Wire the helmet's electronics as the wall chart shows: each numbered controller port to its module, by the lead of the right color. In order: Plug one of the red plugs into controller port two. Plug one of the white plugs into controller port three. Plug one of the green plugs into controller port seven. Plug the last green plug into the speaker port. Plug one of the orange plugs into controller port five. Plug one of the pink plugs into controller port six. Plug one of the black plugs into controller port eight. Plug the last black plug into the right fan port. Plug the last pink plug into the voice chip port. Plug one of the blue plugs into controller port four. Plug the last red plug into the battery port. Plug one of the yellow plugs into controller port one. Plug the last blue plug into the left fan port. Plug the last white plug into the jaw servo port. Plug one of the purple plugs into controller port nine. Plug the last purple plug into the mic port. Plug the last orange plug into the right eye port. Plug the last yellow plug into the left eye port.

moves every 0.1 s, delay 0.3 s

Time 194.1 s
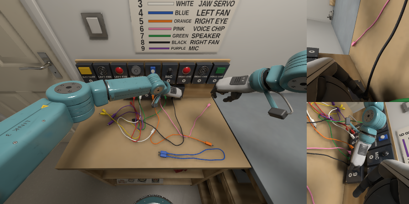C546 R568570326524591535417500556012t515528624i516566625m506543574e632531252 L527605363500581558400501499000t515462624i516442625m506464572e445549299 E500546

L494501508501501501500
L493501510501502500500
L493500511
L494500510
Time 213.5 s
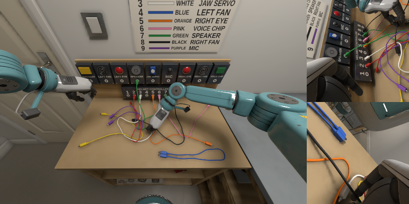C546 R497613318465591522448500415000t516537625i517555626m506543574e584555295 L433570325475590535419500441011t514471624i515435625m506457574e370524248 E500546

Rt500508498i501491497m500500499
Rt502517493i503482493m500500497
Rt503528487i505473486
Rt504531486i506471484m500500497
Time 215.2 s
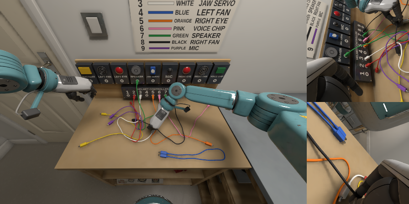C546 R497613318465591522448500415000t512544624i517550625m505536571e584555295 L433570325475590535419500441011t514471624i515435625m506457574e370524248 E500546

R509478497
R511475496
R513475495e515485497
R513476494e515485496
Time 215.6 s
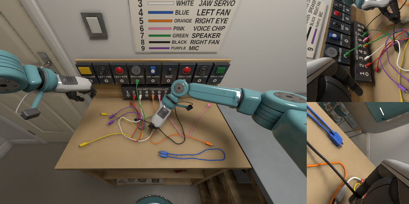C546 R500606317465591522448500415000t512544624i517550625m505536571e587551294 L433570325475590535419500441011t514471624i515435625m506457574e370524248 E500546

R512476495e514487495
R512477495e513488495
R511480495
R508485496
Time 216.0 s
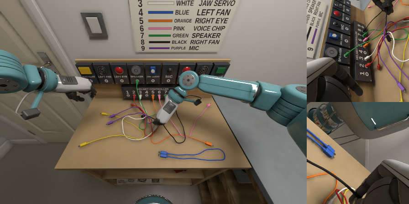C546 R505596315465591522448500415000t512543624i517550625m505536571e594546293 L433570325475590535419500441011t514471624i515435625m506457574e370524248 E500546

R505491498
R502495499
R501498500
hold
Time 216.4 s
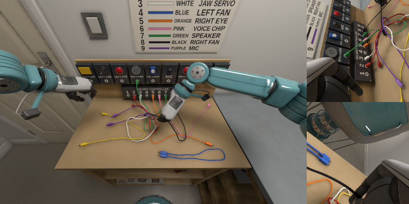C546 R509589313465591522448500415000t512543624i517550625m505536571e597542291 L433570325475590535419500441011t514471624i515435625m506457574e370524248 E500546

hold
hold
hold
hold
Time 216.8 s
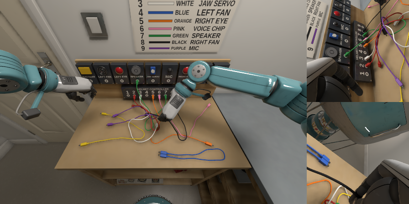C546 R509589314465591522448500415000t512543624i517550625m505536571e597542291 L433570325475590535419500441011t514471624i515435625m506457574e370524248 E500546

R497497501
R492493503500501501500
R486488507500503501500
R482485510500504500500
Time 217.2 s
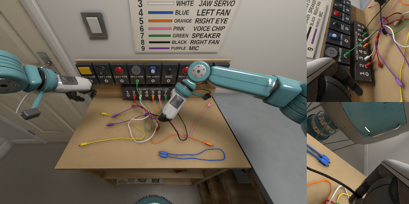C546 R509589314465591522448500415000t512543624i517550625m505536571e597542291 L433570325475590535419500441011t514471624i515435625m506457574e370524249 E500546

R481483511500504500500
R481482511501505500500e485487507
R482480511501505501500e485486507
R483479511500505501500
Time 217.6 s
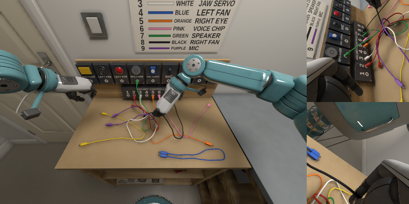C546 R501582318465591524443500418000t512544624i517550625m505536571e591540294 L433570325475590535419500441011t514471624i515435625m506457574e370524248 E500546

R485478512500505500500
R486476512500505500500
R487476511500505500500
R488476511501505500500
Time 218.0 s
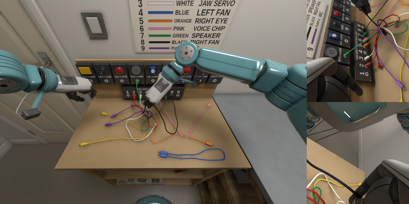C546 R494574322467591526438500422000t512544624i517550625m505536571e584534297 L433570325475590535419500441011t514471624i515435625m506457574e370524248 E500546

R489476511501506500500e488484502
R490475511500506501500e489483501
R490476510500505501500
R491479510500504500500
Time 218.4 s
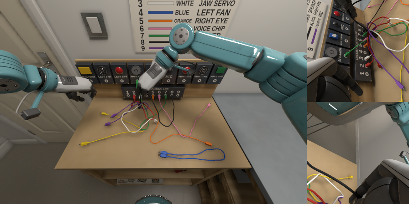C546 R489564327469591529432500427000t512543624i517550625m505536571e579528298 L433570325475590535419500441011t514471624i515435625m506457574e370524248 E500546

R493485507501503500500
R496490504
R499494501500501500500
R500498500
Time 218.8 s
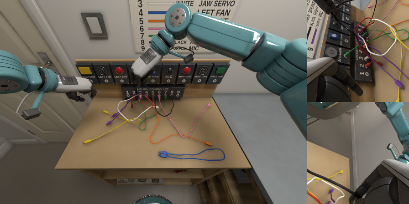C546 R485555331471591531427500431000t512543624i517550625m505536571e574524299 L433570325475590535419500441011t514471624i515435625m506457574e370524249 E500546

hold
hold
hold
hold
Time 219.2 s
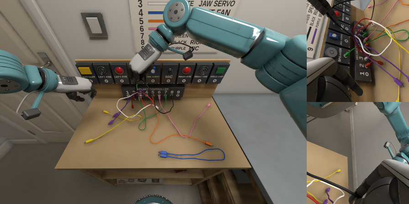C546 R485554332471591531427500432000t512543624i517550625m505536571e573523299 L433570325475590535419500441011t514471624i515435625m506457574e370524249 E500546

hold
hold
hold
hold
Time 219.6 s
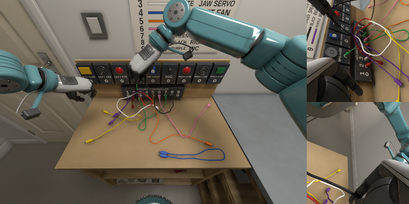C546 R485554332471591531427500432000t512543624i517550625m505536571e573523299 L433570325475590535419500441011t514471624i515435625m506457574e370524249 E500546

hold
hold
hold
hold
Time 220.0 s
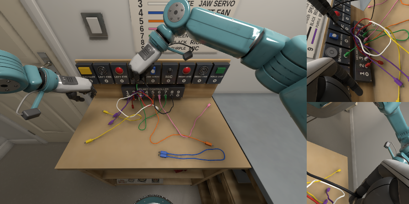C546 R485554332471591531427500432000t512543624i517550625m505536571e573523299 L433570325475590535419500441011t514471624i515435625m506457574e370524249 E500546

hold
hold
hold
hold
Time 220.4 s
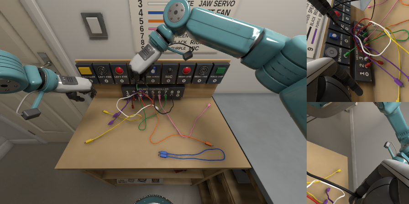C546 R485554332471591531427500432000t512543624i517550625m505536571e573523299 L433570325475590535419500441011t514471624i515435625m506457574e370524249 E500546

hold
hold
R499496501
R499492502501501500500
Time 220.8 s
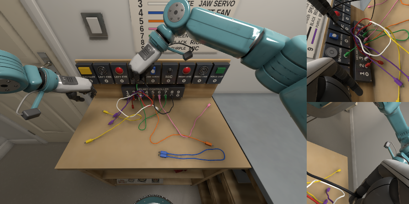C546 R485554332471591531427500432000t512543624i517550625m505536571e573523299 L433570325475590535419500441011t514471624i515435625m506457574e370524249 E500546

R498486503501502500500
R497482503500502500500
R496480504500502500500
R496480504500502500500
